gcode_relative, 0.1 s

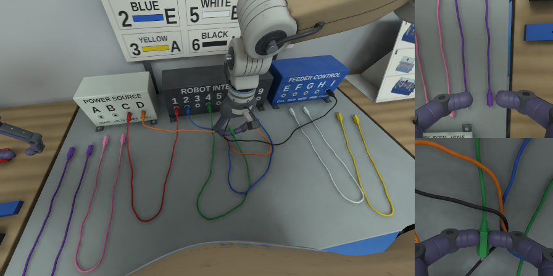R 388 -141 35, 1 0 -100, -10 100 0, 7, tips 0 -12 129, 0 11 130. L 344 340 126, 0 0 -100, 0 100 0, 23, tips 0 20 131, 0 -19 131. Base. Camera 108 -12 415, 59 -11 -80, -18 -98 0

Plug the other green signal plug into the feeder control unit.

T1 G91 G1 X0.0 Y0.0 Z0.0 A0.0 B0.0 C0.0 S0.0
T1 M100 (thumb) 0.0 1.1 -0.4
T1 M100 (index) 0.0 -1.1 -0.4
